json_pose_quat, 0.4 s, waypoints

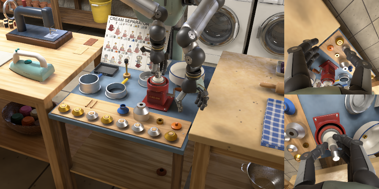R 442 135 177, -12 -1 -99, -99 9 12, 18, tips 0 -17 144, 23 12 145, 0 19 147, -23 11 144. L 686 363 204, 0 0 -100, 69 -73 -1, 69, tips 0 44 145, 23 -43 147, 0 -43 147, -23 -43 147. Base. Camera 1735 573 1010, -76 -31 -58, -37 93 -1
{"right": {"position": [0.442, 0.135, 0.177], "rotation": [0.047, 0.674, -0.736, -0.038], "gripper": 0.018, "thumb": [0.000, -0.017, 0.144], "index": [0.023, 0.012, 0.145], "middle": [0.000, 0.019, 0.147], "ring": [-0.023, 0.011, 0.144]}, "left": {"position": [0.686, 0.363, 0.204], "rotation": [0.003, -0.929, -0.370, 0.001], "gripper": 0.069, "thumb": [0.000, 0.044, 0.145], "index": [0.023, -0.043, 0.147], "middle": [0.000, -0.043, 0.147], "ring": [-0.023, -0.043, 0.147]}, "base": [0.000, 0.000, 0.000]}

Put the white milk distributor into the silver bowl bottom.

{"right": {"position": [0.442, 0.136, 0.176], "gripper": 0.023, "thumb": [0.000, -0.019, 0.145], "index": [0.023, 0.013, 0.145], "middle": [0.000, 0.022, 0.147], "ring": [-0.023, 0.012, 0.145]}, "left": {"gripper": 0.070, "thumb": [0.000, 0.045, 0.145]}}
